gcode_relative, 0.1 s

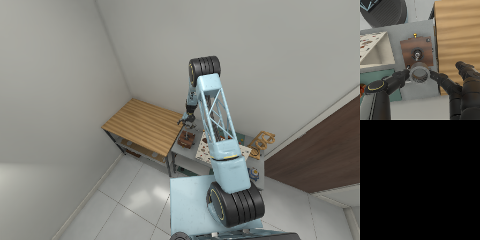R 719 61 248, -3 4 -100, 64 77 1, 45, tips 0 -36 175, 30 95 176, 0 33 178, -30 97 176. Base. Camera 17 197 1187, 64 -5 -77, -8 -100 0

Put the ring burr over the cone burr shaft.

G91 G1 X-7.1 Y2.2 Z-8.2 A-0.2 B-0.9 C0.0 S30.6
